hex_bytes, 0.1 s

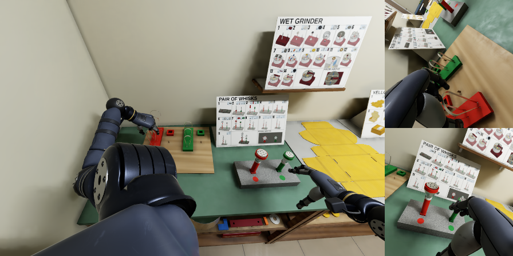R 361 491 240, -24 93 27, 18 -23 95, 96, tips 15 -12 123, 21 106 124, 4 106 125, -13 107 122, -28 104 102. L -225 540 564, 0 97 25, -100 0 1, 43, tips 15 -7 125, 15 -86 126, 6 -43 75, -10 -40 66, -22 -39 60. Base. Head 61 42. Camera 679, 0 67 75, 100 0 0

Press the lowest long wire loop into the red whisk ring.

80080080080080080000080080080080080080080080080080080080080080080080A7FF8008008008008E8800800800800800800800800800800800800800800800800800800800800
